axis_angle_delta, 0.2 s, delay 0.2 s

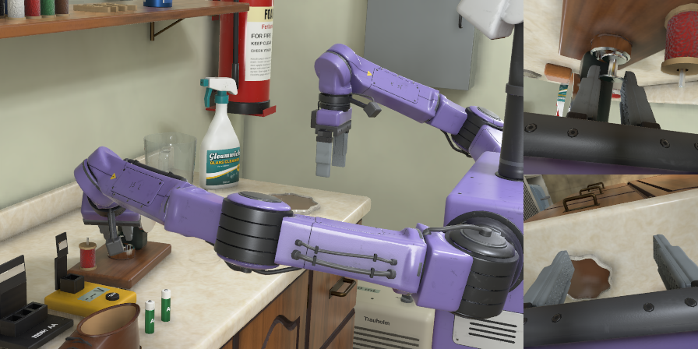R 462 -363 132, 0 0 -100, 0 100 0, 94. L 712 73 72, 30 -68 -67, 92 40 0, 27. Camera -72 1346 561, 36 -90 -25, -92 -38 4

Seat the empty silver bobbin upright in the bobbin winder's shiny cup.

right position: 0.0 0.0 0.0
left position: 0.2 -0.9 -1.2; rotation: -0.36 -0.71 0.61 0.2; gripper: 2.3
